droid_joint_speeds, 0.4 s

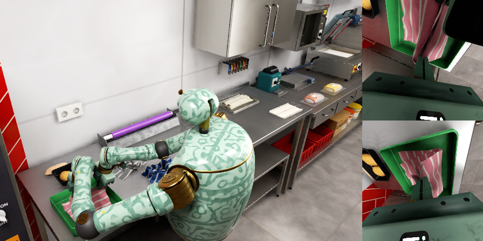R joints 56 -10 -59 77 69 -126 40, 488 87 146, 36 2 -93, -86 40 -32, 4. L joints 64 35 -65 96 85 -106 -28, 542 191 147, 35 1 -94, -86 41 -31, 2. Torso joints 489. Base. Camera -266 948 1105, 33 -81 -48, -92 -39 3

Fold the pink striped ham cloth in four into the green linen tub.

[0.04, 0.03, 0.02, -0.20, -0.08, 0.25, -0.25, 0.95, 0.01, -0.17, -0.01, -0.30, -0.09, 0.09, -0.16, 1.00, 0.000, 0.000, 0.000, 0.000]
